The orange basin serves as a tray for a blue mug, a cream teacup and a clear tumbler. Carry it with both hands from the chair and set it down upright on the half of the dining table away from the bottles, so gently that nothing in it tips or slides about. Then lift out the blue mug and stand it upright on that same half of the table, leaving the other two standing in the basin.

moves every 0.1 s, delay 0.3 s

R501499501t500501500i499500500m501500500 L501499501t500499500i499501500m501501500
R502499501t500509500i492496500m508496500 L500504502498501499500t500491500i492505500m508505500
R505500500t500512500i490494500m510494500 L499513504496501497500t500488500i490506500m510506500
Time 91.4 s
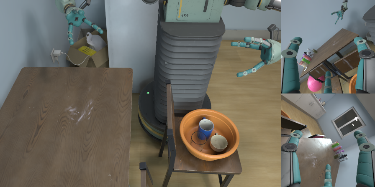C546 R442638484550507414424456452142t500418647i571541647m429541647e440576562 L597635435400507504505519598142t500582647i571459647m429459647e700626488

R506500500t500511500i491494500m509494500 L498527507493503493500t500489500i490505500m510505500
Rt500508499i491495499m509495499 L499540510490504490500t500492500i490505500m509505500
Rt500506500i491495500m509495500 L502551512486506487500t500494500i490505500m510505500
Rt500505500i491495500m509495500 L506559513484507485500t500495500i490506500m510506500
Rt500506500i490494500m510494500 L510563513483507484500t500495500i491506500m509506500
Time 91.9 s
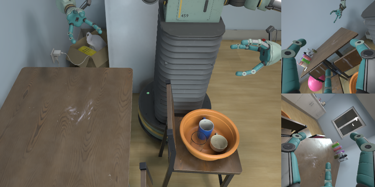C546 R443639484550507414424457452125t500430647i561535647m439535647e440576562 L596638436401510505507522597125t500571647i561465647m439465647e699626488

Rt500507500i490494500m510494500 L515565512482507484500t500493500i490506500m510506500
Rt500508500i490494500m510494500 L519565512482507484500t500492500i490506500m510506500
Rt500508500i490494500m510494500 L522564511482507483500t500492500i490506500m510506500
Rt500508500i490494500m510494500 L525564510482507483500t500492500i492505500m509505500
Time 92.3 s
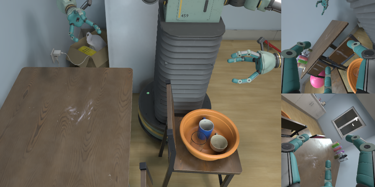C546 R443639484550507414424457452104t500437647i550529647m450529647e440575562 L598657440404526509518536591103t500563647i550471647m450471647e699629488

Rt500508500i491495500m509495500 L527563508482507483500t500491500i496503500m504502500
Rt500508500i496497500m504497500 L530563507482508483500t500491500i497502500m503502500
Rt500511500i497498500m503498500 L531563506483507483500i499500500
Rt500501499i497499499m503499499 L532562505482507483500t500493499i487507497m513507497
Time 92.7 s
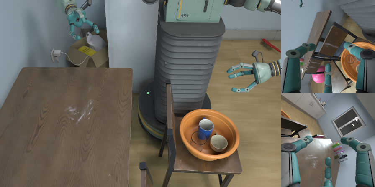C546 R443639484550507414424457452079t500447647i539522647m461522647e440575562 L604679443411544509532549581079t500554647i539478647m461478647e700632490

Rt500508498i486492496m514492496 L531562505482507483500t500496500i499500500m501500500
Rt500504500i499500500m501500500 L531561503482507483500t500492499i492505498m508504498
L530561502482507483500t500499500i505497501m495497501
Rt500502500i501501500m499501500 L528560500482507483500e496509496
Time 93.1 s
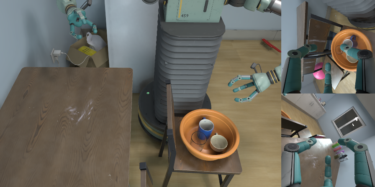C546 R443639484550507414424457452064t500457647i533519647m467519647e440575562 L614700445421561505548557567067t500544647i534480647m466480647e701635492

Rt500501500i503502500m497502500 L525560500482507483500
L519558498483507483500t500501500
L514555497484506484500
Ri502501501m498501501 L507547497486506487500
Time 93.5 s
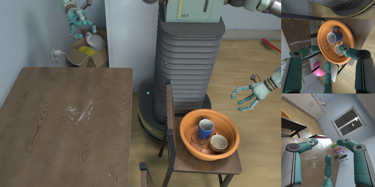C546 R443639484550507414424457452057t500461646i530518646m470518646e440575562 L624720445434575497564558550061t500540646i533481646m467481646e701638493

L501537497489504490500
L498524498493503494500e489511489
L498513499496501496500e494506494
hold
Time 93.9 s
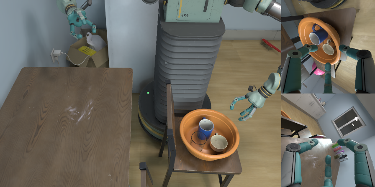C546 R443639484550507414424457452059t500462646i532519646m468519646e440575562 L630739444447584487577554535065t500541646i535480647m465480647e697642489

hold
hold
hold
hold
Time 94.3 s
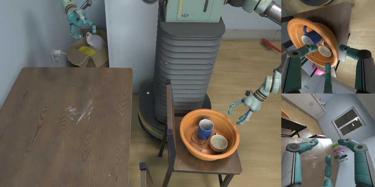C546 R443639484550507414424457452060t500462646i533519647m467519647e440575562 L629746443452586483581552529065t500541646i535480647m465480647e695645486

hold
R501498502 L500498501
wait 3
R501498501 L500498501
hold
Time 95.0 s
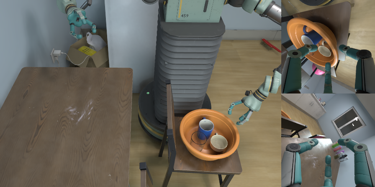C546 R443639484550507414424457452060t500462646i533519647m467519647e440575562 L629746443452586482581551529065t500541646i535480647m465480647e695645486

R502500501499499500500
R504503501499498500500
R507507501498496500500
R511510500497494499500
R514513500496492499500
R519516499495490499500e486525499
R522519499495488499500e484530498
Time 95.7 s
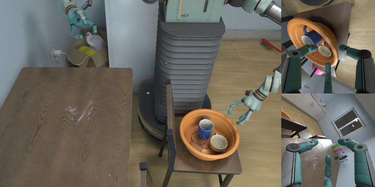C546 R444640484552506415425456451060t500462646i533519647m467519647e439576562 L629745443452586482581551529065t500541646i535480647m465480647e695645486

R527521498493486499500e483535497
R531524498492484498500e481541491
R535525497490483498500e481545488
R540526497489481499500e482548484
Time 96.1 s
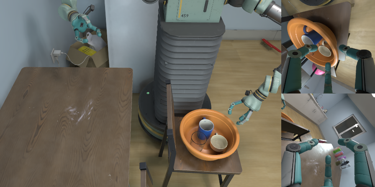C546 R450645484560502420429454446060t500462646i533519647m467519647e435584561 L629745443452586482581551529065t500541646i535480647m465480647e695645486

R544527496487479499500e483551480
R549527496485477500500e485554476
R552526496483475500500e487557469 L501499501
R556525496481474500500e490557462
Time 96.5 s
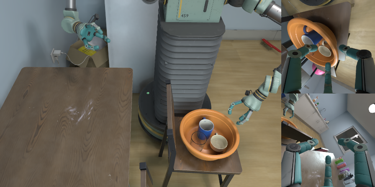C546 R460653483574493433439450439060t500462646i533519647m467519647e429598558 L629745443452586482581551529065t500541646i535480647m465480647e695645486

R559525496479472501500e494557456
R562524496477471501500e499557451
R564523497475470502500e503554446
R564521498474469502500
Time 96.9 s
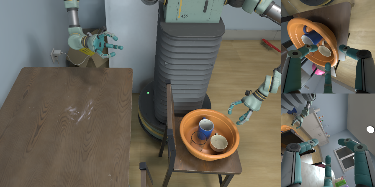C546 R477661482589483457456438434060t500462646i533519647m467519647e424615550 L629745443452586482581551529065t500541646i535480647m465480647e695645486

R565520498472469502500
R564519498470468502500e521540430
R563519498468468502500e528534425
R561518498466467503500e534526422
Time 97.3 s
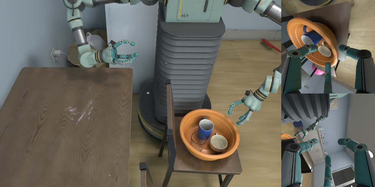C546 R497669481597477494478421443060t500462646i533519647m467519647e424633533 L629745443452586482581551529065t500541646i535480647m465480647e695645486

R559518497465467503500e540519422
R557517496464467503500e545512423
R554517493464467503500e551504424
R551516491463467503500e555498428
